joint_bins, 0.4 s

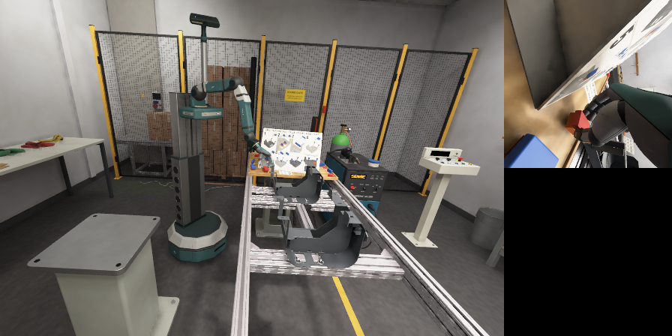R joints -5 71 95 -34 -47, 661 39 49, 35 -41 -84, 76 65 0, 25, tips 15 24 124, 21 63 126, 4 65 124. Torso joints 937. Base. Camera 1337 -1139 517, -52 78 -34, 82 57 5

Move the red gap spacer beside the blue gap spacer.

128 131 125 128 128 28 128 128 128 128 128 128 128 128 128 128 128 128 128
